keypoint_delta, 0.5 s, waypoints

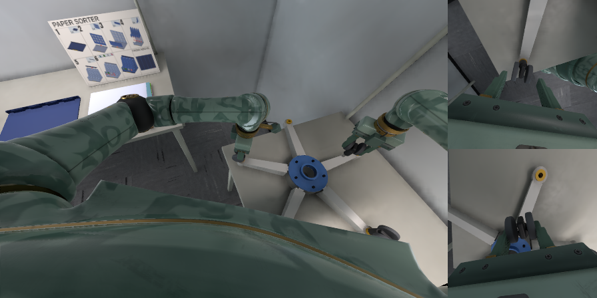R 475 484 256, -1 100 -2, 80 -1 -60, 46. L 68 491 257, 0 100 0, -24 0 -97, 62. Base. Camera 617, 0 89 46, 100 0 0

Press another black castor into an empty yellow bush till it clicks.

R620522537529499515473500494 L499500500503500500501501500 B500500501
